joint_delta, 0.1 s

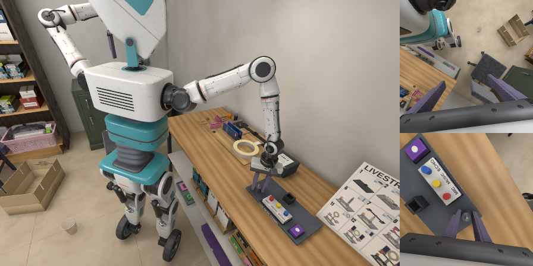R joints -24 125 -77 104 -143 -22 -121, 74 -626 37, 0 0 -100, -7 100 0, 33. L joints -11 135 45 99 -40 104 -141, 339 282 472, 0 0 -100, 0 100 0, 128. Torso joints 397. Base. Camera -567 -517 720, 79 25 -56, 35 -94 6

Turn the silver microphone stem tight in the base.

R500500500500500500500487 B500500500
